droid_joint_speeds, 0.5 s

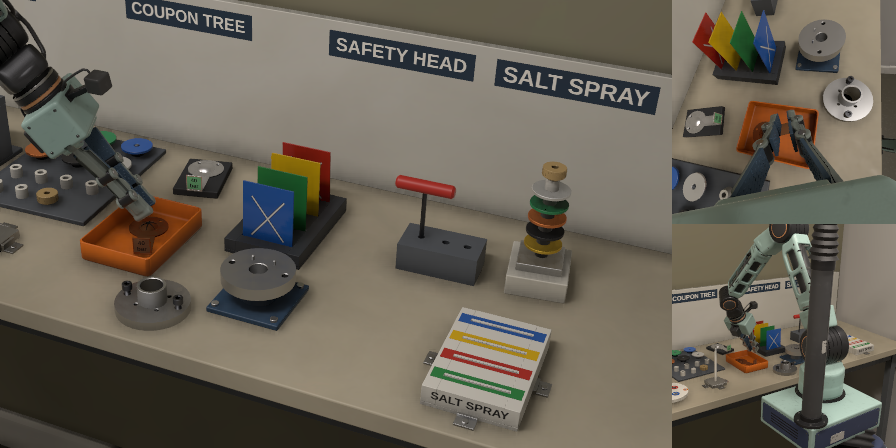R joints 5 27 14 117 -63 46 -56, 518 -95 81, 23 -53 -81, -92 -39 -1, 14. Torso joints 347. Base. Camera -500 -766 775, 80 30 -52, 37 -93 3

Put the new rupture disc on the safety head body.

[-0.15, 0.57, -0.03, -1.03, 0.20, 0.50, -0.22, 0.90, 0.000, 0.000, 0.000, 0.000]
